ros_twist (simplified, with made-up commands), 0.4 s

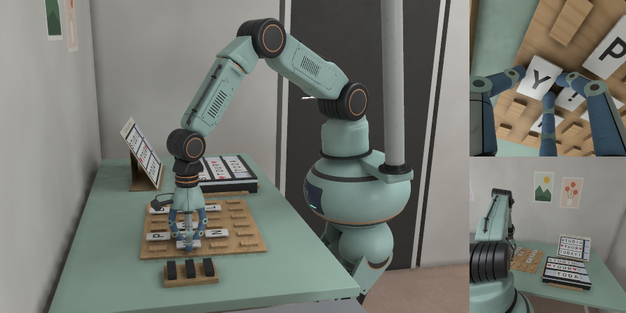R 497 230 25, 0 0 -100, -7 -100 0, 38, tips 0 -41 147, 17 11 147, -16 11 147. Base. Camera 612 1329 541, -20 -94 -26, -98 21 0

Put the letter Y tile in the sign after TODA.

twist: {linear: {x: -0.012, y: -0.026, z: 0.122}, angular: {x: 0.00, y: 0.00, z: 0.00}}
gripper: {position: 0.023}
thumb: {thumb_x: 0.000, thumb_y: 0.000, thumb_z: 0.000}
index: {index_x: 0.000, index_y: 0.000, index_z: 0.000}
middle: {middle_x: 0.000, middle_y: 0.000, middle_z: 0.000}
cmd_vel: {linear: {x: 0.000, y: 0.000}, angular: {z: 0.000}}
